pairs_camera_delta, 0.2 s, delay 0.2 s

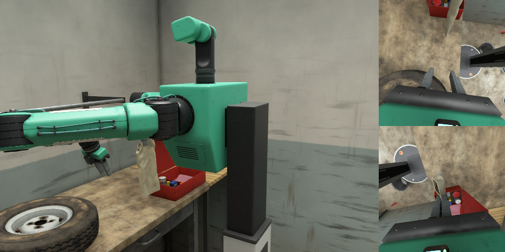R -214 81 1411, 7 97 25, -82 -9 57, 3. L -357 194 1255, 27 83 49, 80 10 -60, 41. Base. Camera 656, -2 -98 -17

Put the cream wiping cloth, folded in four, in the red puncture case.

R: position x=+3 y=-10 z=+8 rotation rx=-0.2 ry=-16.6 rz=-3.5 grip=-1 | L: position x=+0 y=+0 z=+0 | base forward=+0 left=+0 turn_left=+0.0
